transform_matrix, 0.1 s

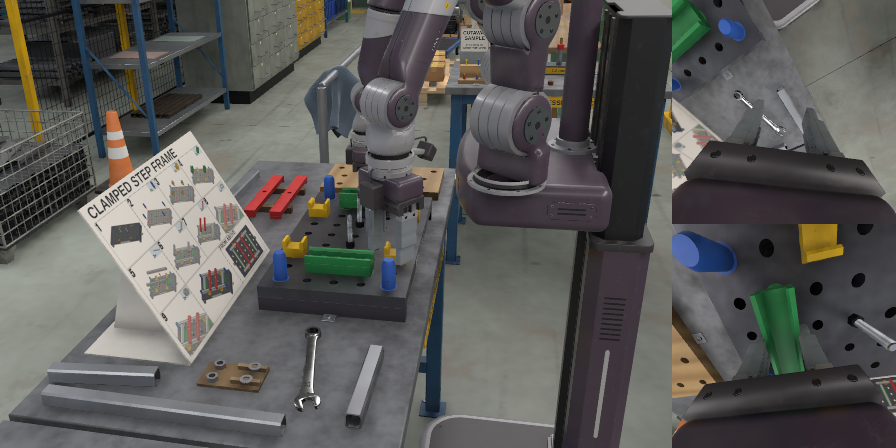R 352 -108 57, 0 0 -100, 1 100 0, 42. L 230 378 172, 0 -1 -100, -75 66 0, 55. Base. Camera 87 1341 643, 21 -89 -40, -98 -21 -3
right matrix: -1.000 0.005 0.003 0.352 0.005 1.000 0.001 -0.108 -0.003 0.001 -1.000 0.057; gripper: 0.042
left matrix: -0.663 -0.749 -0.003 0.230 -0.749 0.663 -0.007 0.378 0.008 -0.003 -1.000 0.172; gripper: 0.055
base: 0.000 0.000 0.000

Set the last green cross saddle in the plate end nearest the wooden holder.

right matrix: -1.000 0.005 0.001 0.352 0.005 1.000 0.001 -0.108 -0.001 0.001 -1.000 0.050; gripper: 0.032
left matrix: -0.663 -0.749 -0.003 0.230 -0.749 0.663 -0.007 0.378 0.007 -0.002 -1.000 0.172
